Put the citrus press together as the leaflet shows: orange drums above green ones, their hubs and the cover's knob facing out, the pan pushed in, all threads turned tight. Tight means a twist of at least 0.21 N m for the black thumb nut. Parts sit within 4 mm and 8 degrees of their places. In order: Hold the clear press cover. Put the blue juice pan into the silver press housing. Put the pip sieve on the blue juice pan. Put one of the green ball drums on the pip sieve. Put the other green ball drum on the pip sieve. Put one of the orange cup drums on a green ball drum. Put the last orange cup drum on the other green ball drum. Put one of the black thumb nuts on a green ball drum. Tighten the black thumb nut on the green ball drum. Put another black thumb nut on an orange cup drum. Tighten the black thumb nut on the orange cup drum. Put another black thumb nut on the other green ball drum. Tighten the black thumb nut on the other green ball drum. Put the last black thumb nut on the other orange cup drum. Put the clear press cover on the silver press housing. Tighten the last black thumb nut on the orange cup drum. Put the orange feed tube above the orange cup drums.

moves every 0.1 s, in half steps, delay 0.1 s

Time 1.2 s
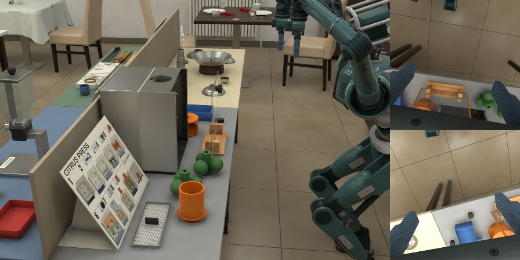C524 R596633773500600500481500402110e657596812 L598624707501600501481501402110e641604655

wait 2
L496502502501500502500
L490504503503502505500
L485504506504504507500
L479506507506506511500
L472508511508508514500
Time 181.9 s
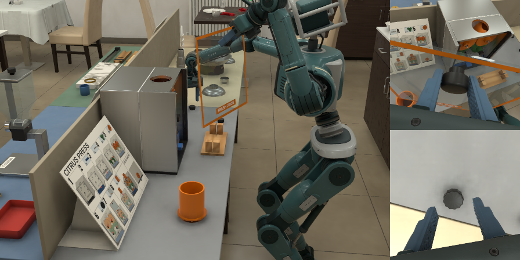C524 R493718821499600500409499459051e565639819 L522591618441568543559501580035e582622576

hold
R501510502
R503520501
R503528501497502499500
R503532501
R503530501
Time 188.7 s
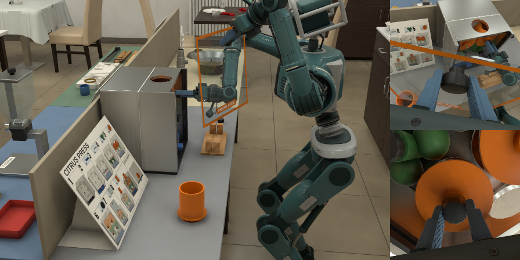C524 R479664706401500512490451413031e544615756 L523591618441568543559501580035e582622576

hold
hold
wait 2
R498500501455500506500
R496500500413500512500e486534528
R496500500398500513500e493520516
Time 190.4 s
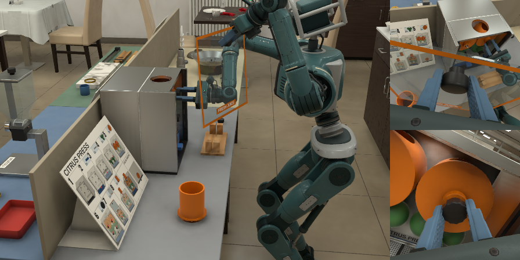C524 R479665706401499512511448585031e542620760 L522591618441568543559501580035e582622576

R496498500395498512500e500500504
R496498502395498512500e496512514
R496498502404498512500e494518519
R496498502440500508500
R496498502477500504500
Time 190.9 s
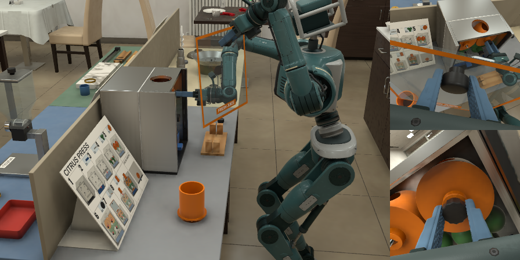C524 R479665706401500512511541591031e541622762 L522591618441568543559501580035e582622576

hold
hold
R500500500500500500500
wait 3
R500500500500500500511
hold
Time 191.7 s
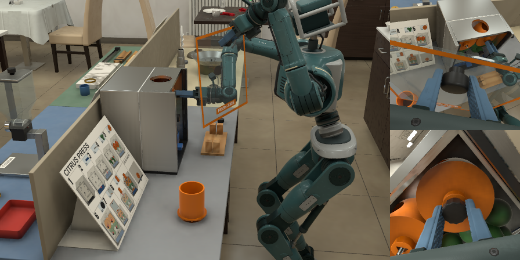C524 R479665706401500512511550586031e541624762 L522591618441568543559501580035e582622576

hold
hold
R501500502503500501500
R498498501539500497500
R498498501586498489500e516450464
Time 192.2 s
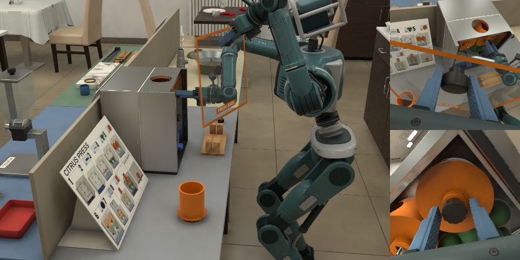C524 R479665706401500512511546588042e541624762 L522591618441568543559501580035e582622576

R500498500610500485500
R500498500618500485500
R500498500618500485500
R501500502616500486500e514476472
R501500502613500486500e501498497
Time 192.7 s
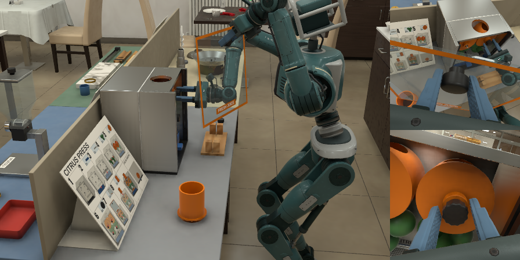C524 R479664706401499512510446583042e547610750 L522591618441568543559501580035e582622576

R501502502615502485500e497504504
R500500500616500486500e498504501
R499500498616500486500e501498497
R500500500616500486500e501498497
R500498500616500486500e501500502
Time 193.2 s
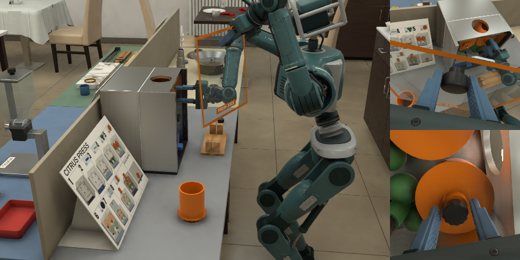C524 R479664706401499512499400490042e547610749 L522591618441568543559501580035e582622576

R501500502616500486500e499502503
R500500500618500485500e497502504
R500500500618500485500e497502504
R500500500616500486500e500500500
R503500501616500486500e503496496
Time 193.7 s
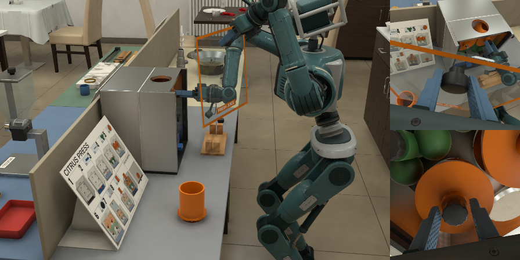C524 R479665706401499512489463408042e547610750 L522591618441568543559501580035e582622576

R503498501616500486500e504496498
R500498500618500485500e501500502
R500500500616502486500e497504504
R500500500616502486500e497502504
R500500500616500486500e501498497
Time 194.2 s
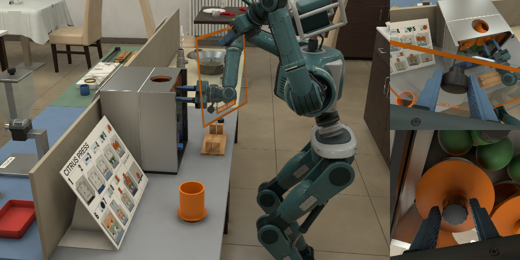C524 R479664706401499512491567426042e547610750 L522591619441568543559501580035e582622576

R500500500616500486500e502496499
R500500500616500486500e500500500
R500500500615500485500e509488484
R500500500613500486500e513484477
R502498499578500492500e507492484
